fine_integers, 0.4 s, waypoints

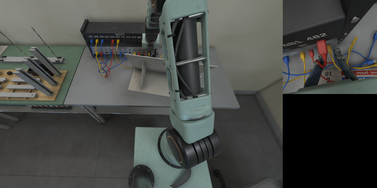R 628 100 841, 40 0 -92, 1 -100 0, 22. Base. Camera -14 137 1405, 49 1 -87, 3 -100 0
62786,10012,84061,-30765,-125,-6354,2191,0,0,0

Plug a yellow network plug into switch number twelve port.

60068,8472,88826,-30899,-89,-5729,2214,3,2,0
